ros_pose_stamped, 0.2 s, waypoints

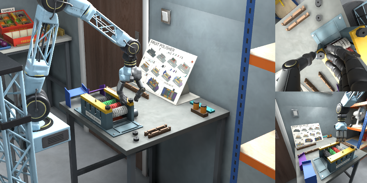R 538 -114 142, 0 -1 -100, -80 60 0, 33, tips 0 -29 176, 30 26 178, 0 27 178, -30 27 178. Base. Camera -761 -1801 1104, 57 72 -40, 78 -62 0
pose: {position: {x: 0.5377, y: -0.1138, z: 0.1416}, orientation: {x: 0.448, y: -0.894, z: 0.002, w: 0.003}}
gripper: {position: 0.0333}
thumb: {thumb_x: 0.0000, thumb_y: -0.0293, thumb_z: 0.1760}
index: {index_x: 0.0303, index_y: 0.0264, index_z: 0.1780}
middle: {middle_x: 0.0000, middle_y: 0.0273, middle_z: 0.1782}
ring: {ring_x: -0.0303, ring_y: 0.0267, ring_z: 0.1781}
base: {forward: 0.0000, left: 0.0000, turn_left: 0.000}

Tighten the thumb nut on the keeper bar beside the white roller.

pose: {position: {x: 0.5382, y: -0.1142, z: 0.1420}, orientation: {x: 0.445, y: -0.896, z: 0.002, w: 0.002}}
gripper: {position: 0.0285}
thumb: {thumb_x: 0.0000, thumb_y: -0.0263, thumb_z: 0.1760}
index: {index_x: 0.0303, index_y: 0.0234, index_z: 0.1780}
middle: {middle_x: 0.0000, middle_y: 0.0233, middle_z: 0.1782}
ring: {ring_x: -0.0303, ring_y: 0.0237, ring_z: 0.1781}
